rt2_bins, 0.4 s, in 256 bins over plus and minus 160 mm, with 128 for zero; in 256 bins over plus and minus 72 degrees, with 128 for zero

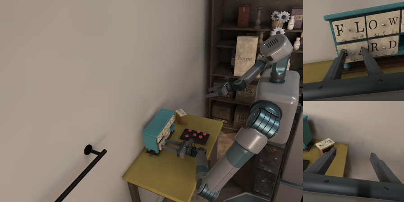R 512 -430 228, 90 0 -44, 0 -100 0, 98. L 655 92 86, 100 1 0, 1 -100 -1, 48. Base. Camera 54 1116 1199, 46 -71 -53, -87 -48 -11

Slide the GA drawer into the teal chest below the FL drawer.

0 128 128 128 128 128 128 60 135 128 128 128 128 128 159 128 128 128
